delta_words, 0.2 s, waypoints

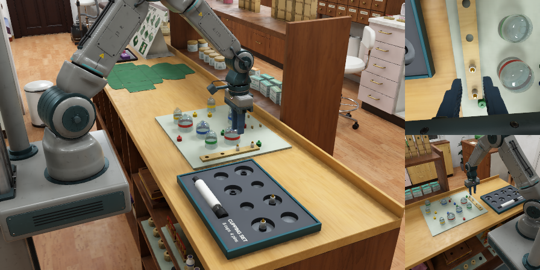R 102 550 1173, 0 100 0, -37 0 93, 28. Base. Camera 649, -1 44 90, 100 2 0

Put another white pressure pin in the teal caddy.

R right 1 tipaway 0 B500500500
